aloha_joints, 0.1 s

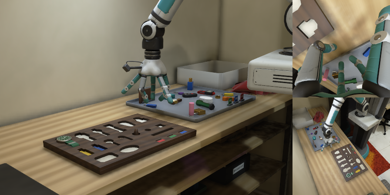R joints -2 37 107 1 35 99, 576 19 852, 1 1 -100, -14 -99 -1, 49, tips 0 -32 147, 113 -37 129, 19 26 146, -19 27 146, -113 -37 129. Torso joints 680. Base. Camera -108 1140 1179, 52 -82 -24, -85 -53 -1
[-0.032, 0.653, 1.865, 0.017, 0.617, 1.729, 0.31, 0.000, -0.032, 0.147, 0.113, -0.037, 0.129, 0.019, 0.026, 0.146, -0.019, 0.027, 0.146, -0.113, -0.037, 0.129, 0.680, 0.000, 0.000, 0.000]

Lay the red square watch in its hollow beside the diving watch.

[0.088, 0.644, 1.879, 0.004, 0.618, 1.602, 0.31, 0.000, -0.033, 0.147, 0.113, -0.037, 0.130, 0.019, 0.026, 0.147, -0.019, 0.027, 0.146, -0.113, -0.037, 0.129, 0.680, 0.000, 0.000, 0.000]
